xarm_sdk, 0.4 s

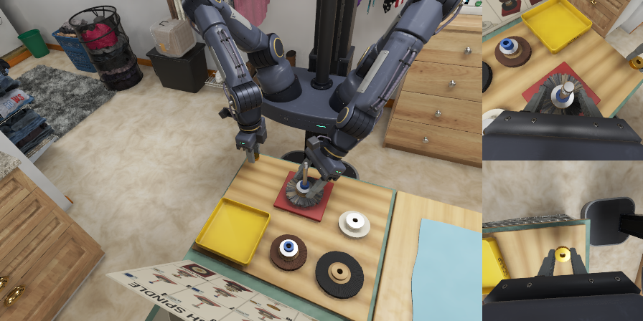R 458 -81 70, 0 0 -100, -100 0 0, 29. L 515 103 72, 40 -41 -82, -71 -70 0, 64. Base. Camera 1016 240 752, -56 -38 -74, -44 89 -12
right.set_servo_cartesian([458.0, -81.2, 69.8, 179.9, 0.1, -90.2])
right.set_gripper_position(222)
left.set_servo_cartesian([515.4, 103.4, 72.2, 179.9, -34.9, -45.2])
left.set_gripper_position(491)
base.move(0.0, 0.0, 0.0)

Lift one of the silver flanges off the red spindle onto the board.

right.set_servo_cartesian([458.2, -81.3, 69.9, 179.9, 0.1, -90.2])
right.set_gripper_position(7)
left.set_servo_cartesian([515.5, 102.8, 72.1, 179.9, -35.0, -45.1])
left.set_gripper_position(259)
base.move(0.0, -0.1, 0.0)
